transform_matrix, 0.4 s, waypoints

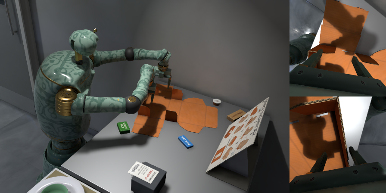R 497 103 49, 0 11 -99, -98 22 3, 70. L 593 223 88, -2 1 -100, 98 -21 -2, 93. Base. Camera 446 -1322 980, 3 84 -54, 100 1 6
right matrix: -0.222 -0.975 -0.003 0.497 -0.970 0.220 0.106 0.103 -0.103 0.026 -0.994 0.049; gripper: 0.070
left matrix: 0.215 0.977 -0.016 0.593 0.977 -0.214 0.008 0.223 0.004 -0.017 -1.000 0.088; gripper: 0.093
base: 0.000 0.000 0.000

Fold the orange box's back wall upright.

right matrix: -0.221 -0.975 -0.003 0.502 -0.970 0.220 0.106 0.102 -0.102 0.026 -0.994 0.010
left matrix: 0.217 0.976 -0.003 0.592 0.976 -0.217 0.007 0.224 0.007 -0.004 -1.000 0.079; gripper: 0.094
